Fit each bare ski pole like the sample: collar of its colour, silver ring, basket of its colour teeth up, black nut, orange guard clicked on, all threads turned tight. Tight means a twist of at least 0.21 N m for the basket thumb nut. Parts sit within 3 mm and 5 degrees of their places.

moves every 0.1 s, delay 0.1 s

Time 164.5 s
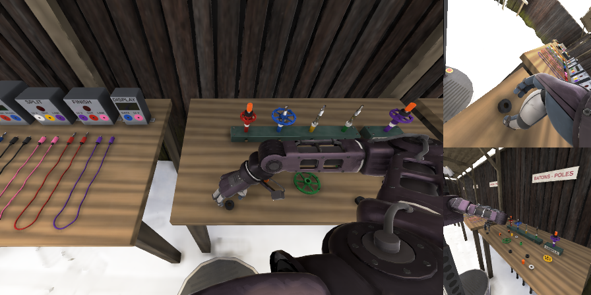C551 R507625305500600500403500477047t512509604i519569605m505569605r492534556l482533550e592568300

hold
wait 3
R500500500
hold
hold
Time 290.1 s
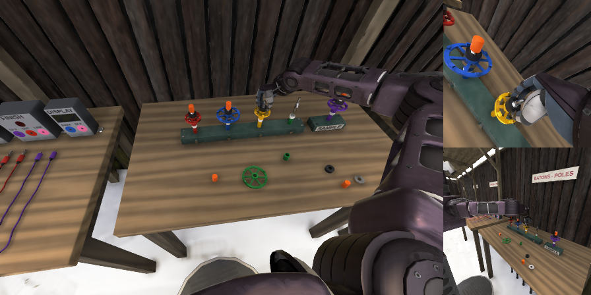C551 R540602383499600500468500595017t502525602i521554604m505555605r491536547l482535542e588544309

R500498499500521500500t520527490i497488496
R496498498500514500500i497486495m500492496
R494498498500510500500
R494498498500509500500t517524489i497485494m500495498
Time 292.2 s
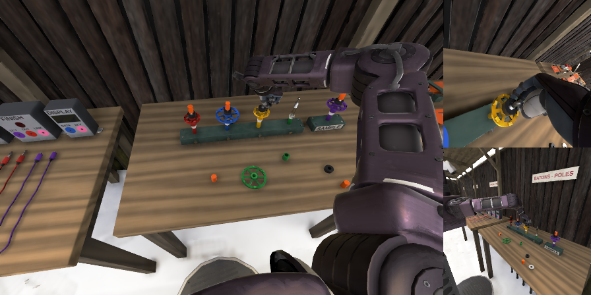C551 R541602384500600501575500566000t503545597i521549605m505547605r491536547l482535542e568536321

Rt511513494i498485494
hold
R499499499500500500500m496486493
Rt511514493
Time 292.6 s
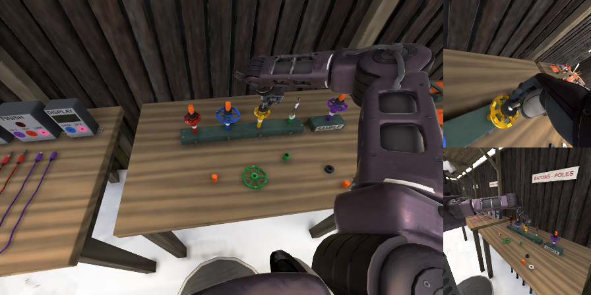C551 R542602384500600501575499566000t504544598i522546605m508546605r491536547l482535542e569536321

hold
hold
R499499499500500500500t511514492
hold
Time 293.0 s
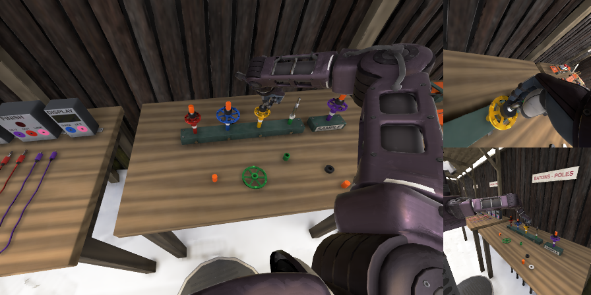C551 R543602384501600502575498566000t504544598i522544604m506546606r491536547l482535542e569537320

hold
Rt510513491m498486492
Rm498486493
Rt509505495i497495497m499492495r500500501l500500501
Rt508486503i499507501m503505500l500499503
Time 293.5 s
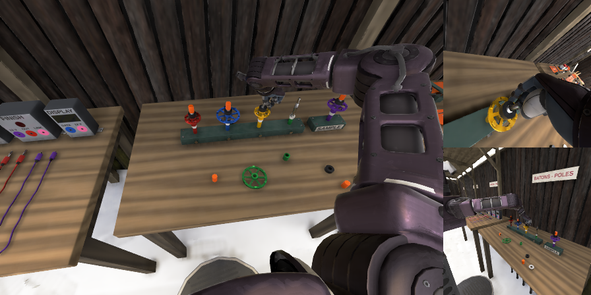C551 R543602384501600503576497565000t504544598i521542604m502547606r491536547l482535542e569537320

Rt505469506i500520502m503517501r500499504l501497505
Rt504466506i501522501m501521501r500498507l500498504
Rt505464506i500518501m501516501
Rt506464505i499508500m501507499l500500501
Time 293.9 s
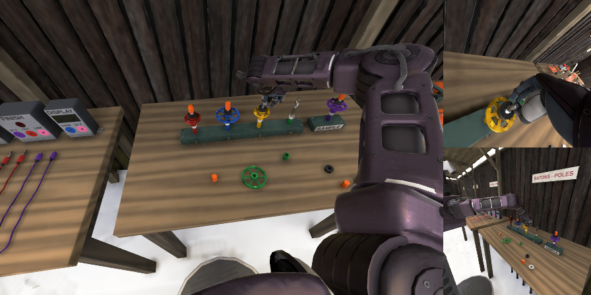C551 R544601385501600503576497565011t509535597i521557605m505560607r492535551l482533547e569536321

Rt508463505r500500502l501500501
R495506497t509467503m500500499l501500501
R489508497498499501500t509472501l500500501
R482509495497497501500t506480501l500500501e491498504
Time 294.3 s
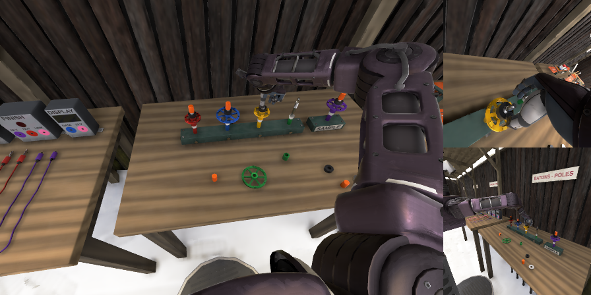C551 R543599385501600503576497565038t512516602i520565605m505567606r492534555l482533548e570536321

R485502497498481501500t497509501m500499499l500500502
R493499497499461500500t494518502
R500499497499449500500t495518501
R501499498500446500500
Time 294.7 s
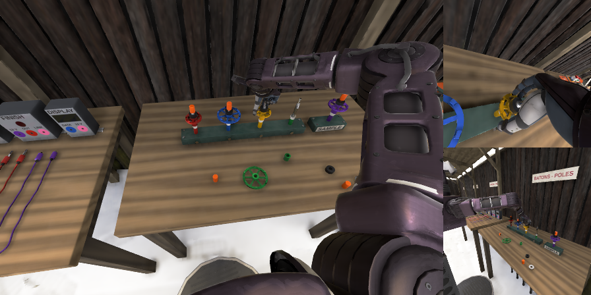C551 R539602383499600500556500583050t515503605i520565605m505566605r492534555l482533550e573536319

R500499499500448500500
R499499499500451500500
R499499499500454501500
R500499499500457501500
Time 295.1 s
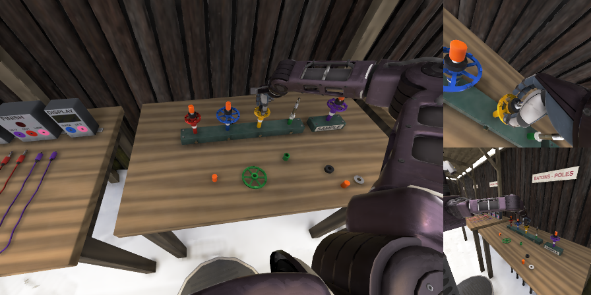C551 R538602383500600499485501599040t513513605i520565605m505566605r492534555l482533550e584538312

R501498500501459501500
R500499500501459500500e499522503
R499499500501457500500
R499500498500463501500
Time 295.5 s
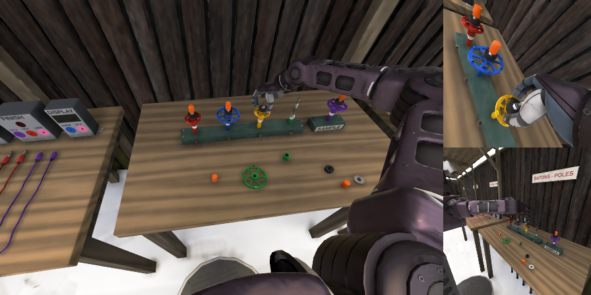C551 R538602383500600499433501574040t513513605i520565605m505566605r492534555l482533550e586543311

R498498498501479501500e491512507
R498499498
hold
R499499499500500500500
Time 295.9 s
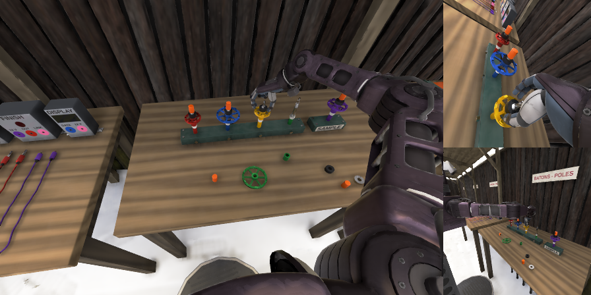C551 R538602383500600499412500547040t513513605i520565605m505566605r492534555l482533550e583549313

hold
hold
R503500499t499504500i500495500m500495500
R507500500500500499500
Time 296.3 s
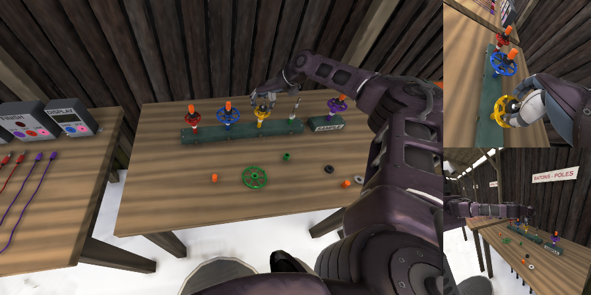C551 R538602383499600499412500547040t513513605i520565605m505566605r492534555l482533550e582549313

Rt500504500i500495500m500495500
Rt500504500i500494500m500495500
Rt500505500i500495500m500495500
Ri500497500m500495500
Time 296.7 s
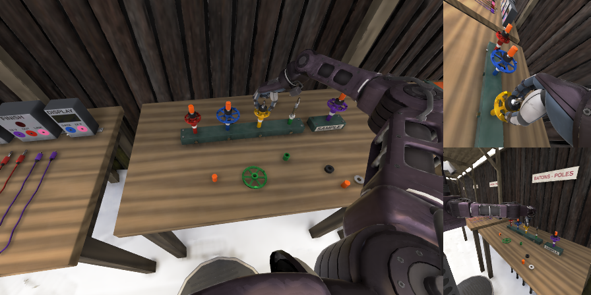C551 R540602384500600499412500547032t513516605i520560605m505561605r492534555l482533550e583549313

Rt500505500i499500500m500495500
Rt500501500i500498500m500499500
Rt501512497i499492498m500495498r500500499l500500499
Rt502521493i499486496m499490496r500500497l501500498
hold
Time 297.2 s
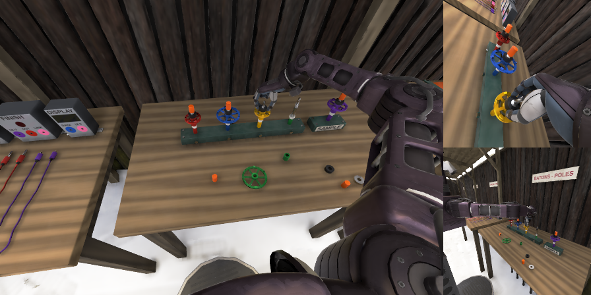C551 R540602384500600499412501547023t513521605i520558606m505556605r492534555l482533550e583549313

Rt502521493i498486496m500490496l501500498
Rt502523492i498484496m500490496r500500498l501500498
Rt502526490i497483495m500489495r500500498
Rt502528489i497482494m500488495r500500498l500500498
Rr500500498l500500498
Rr500500498
R499499498500502500500r500500498l500500498
